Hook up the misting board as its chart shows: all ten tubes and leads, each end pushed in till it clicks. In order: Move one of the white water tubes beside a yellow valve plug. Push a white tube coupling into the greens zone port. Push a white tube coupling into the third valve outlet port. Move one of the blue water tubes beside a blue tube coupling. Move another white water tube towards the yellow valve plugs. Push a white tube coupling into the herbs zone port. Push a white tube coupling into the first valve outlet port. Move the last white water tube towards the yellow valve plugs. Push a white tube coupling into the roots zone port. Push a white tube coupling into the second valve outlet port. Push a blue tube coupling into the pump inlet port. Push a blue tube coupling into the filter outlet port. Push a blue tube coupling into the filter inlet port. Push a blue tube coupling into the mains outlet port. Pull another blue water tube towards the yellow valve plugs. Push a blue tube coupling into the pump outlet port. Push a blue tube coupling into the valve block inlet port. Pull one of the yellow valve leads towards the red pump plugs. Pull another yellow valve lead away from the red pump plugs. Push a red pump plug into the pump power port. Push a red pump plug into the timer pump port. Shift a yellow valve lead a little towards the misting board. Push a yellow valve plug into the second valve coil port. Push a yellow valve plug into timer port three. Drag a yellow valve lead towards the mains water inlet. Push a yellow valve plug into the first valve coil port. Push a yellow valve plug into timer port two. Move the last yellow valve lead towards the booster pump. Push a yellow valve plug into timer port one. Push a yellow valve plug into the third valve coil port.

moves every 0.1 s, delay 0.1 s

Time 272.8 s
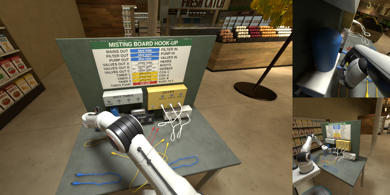C535 R448677399503593537599491515000t523552654i526580657m509564589r486561580l468559573e485574308

R498498510501500501500
R499499507
R499498506500500500500
hold
hold
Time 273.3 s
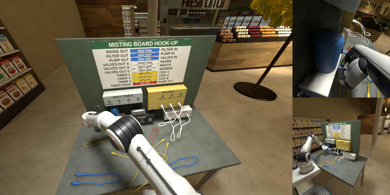C535 R448677400503593537599492513000t522553654i526580657m509564589r486561580l468559573e485575309

R500499503
R501499500t504516492i503483490
R501499499t501506497i501494497
Rt500499500i500501500
hold
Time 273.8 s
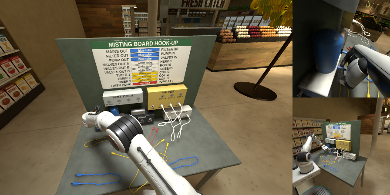C535 R448676400502593537599492514000t522552654i526581657m509564589r486561580l468559573e485574308

Rt500498500i500502500
Rt500498500i500502500
Rt500494501i499506500m500499502r500499502l500499502
Rt502493501i499508500m500499508r500498506l500500504
Rt502495500i499505499m500497510r500499505l501499505
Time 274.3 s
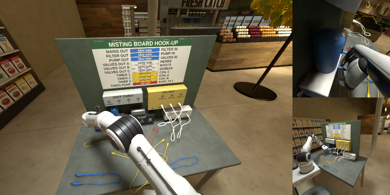C535 R448677400502593537599492514009t522546655i525588657m509563593r486559583l468559575e485574308

Ri500501500m499499510r500498509l502497508
Rt501500500m499500507l502497505
Rm500500503r500499506l501498504
Rm500500503l500500502
Rr500500502l500500502
